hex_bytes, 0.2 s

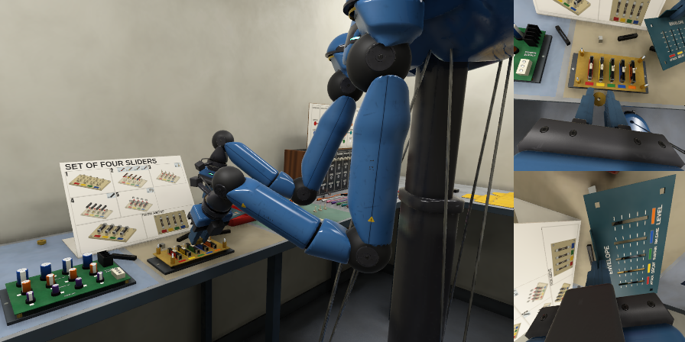R -168 286 1087, -25 97 -4, 91 22 -35, 1. L -148 308 819, -40 77 51, 79 0 61, 22. Base. Camera 408, 0 15 99, 100 -2 0

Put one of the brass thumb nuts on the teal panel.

6416F28D170D7DBA48FF5800800800800800800FFF800800800
